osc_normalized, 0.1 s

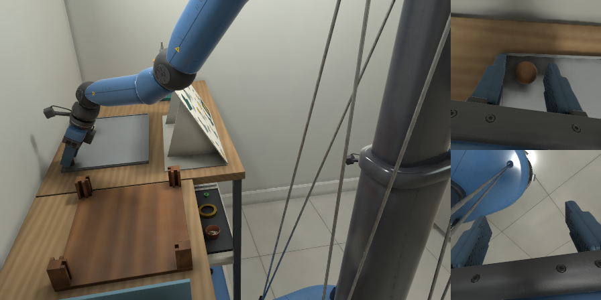R 143 -215 723, 10 0 -100, 76 -64 8, 94. L 511 639 885, 16 44 -88, 95 -32 1, 49. Base. Camera -522 533 1420, 81 -32 -49, -37 -93 -2

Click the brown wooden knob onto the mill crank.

[0.000, 0.000, 0.000, 0.000, 0.000, 0.000, -1.00, 0.000, 0.000, 0.000, 0.000, 0.000, 0.000, 0.81, 0.000, 0.000, 0.000]
